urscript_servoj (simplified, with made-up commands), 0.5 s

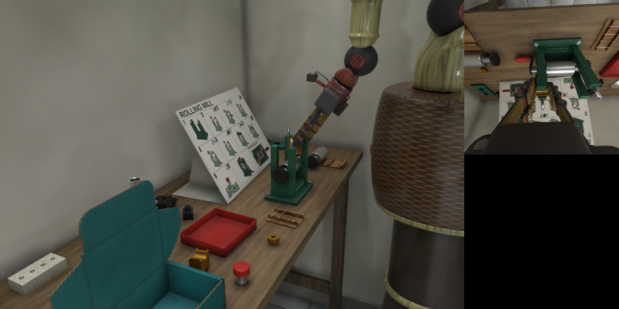R joints -31 -12 69 120 -150 32 -2, 383 123 159, 57 2 -82, -3 100 0, 27. Torso joints 384. Camera -4 1128 490, 50 -80 -33, -85 -52 -5
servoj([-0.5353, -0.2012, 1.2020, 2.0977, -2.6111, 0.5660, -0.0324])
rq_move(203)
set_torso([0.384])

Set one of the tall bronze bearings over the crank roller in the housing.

servoj([-0.5326, -0.1470, 1.2900, 2.0126, -2.6574, 0.6161, 0.0202])
rq_move(229)
